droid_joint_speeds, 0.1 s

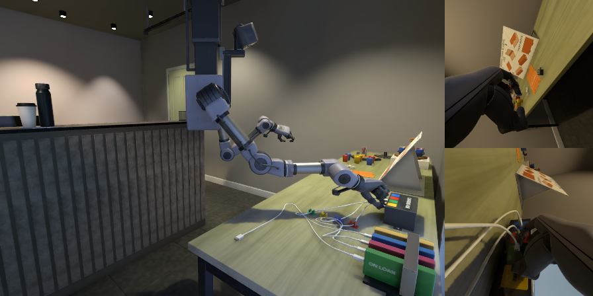R joints 33 4 60 16 -30 -66, 738 -319 861, 58 -42 -69, 70 69 17, 4, tips 16 33 108, 22 58 109, 5 45 62, -12 43 56, -28 40 50. L joints 5 10 130 0 -74 -37, 510 351 1029, 46 51 -73, -84 51 -18, 15, tips 15 -26 108, 23 -67 109, 5 -44 74, -11 -40 66, -27 -38 60. Torso joints 470. Base. Camera 131 -1194 1239, -5 99 -16, 100 5 0

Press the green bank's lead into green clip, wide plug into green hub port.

[-0.08, -0.03, 0.12, -0.08, -0.03, 0.07, 1.00, -0.010, -0.031, 0.019, 0.000, 0.020, 0.015, 0.000, 0.000, 0.000, 0.000, 0.000, 0.000, 0.000, 0.000, 0.000, -0.02, 0.02, 0.01, 0.01, 0.00, 0.01, 0.85, 0.000, 0.000, 0.000, 0.000, 0.000, 0.000, 0.000, 0.000, 0.000, 0.000, 0.000, 0.000, 0.000, 0.000, 0.000, 0.000, 0.000, 0.000, 0.00]
